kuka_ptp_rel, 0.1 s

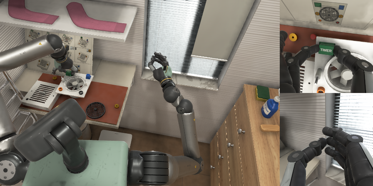R joints 19 37 9 130 -37 -32 149, 636 -261 230, 95 30 10, 30 -95 8, 0, tips 0 -8 144, 23 2 146, 0 7 147, -23 2 146. L joints 130 29 -122 91 -72 17 -130, 645 216 100, 31 6 -95, -13 -99 -11, 21, tips 0 20 143, 23 -77 145, 0 -19 146, -23 -78 145. Torso joints 564. Base. Camera -184 -181 944, 63 -1 -77, 2 -100 2

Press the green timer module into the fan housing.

L: GRIP(6.5)
L: SET_thumb({thumb_x 0.0, thumb_y 6.9, thumb_z 5.3})
L: SET_middle({middle_x 0.0, middle_y -7.7, middle_z 7.1})
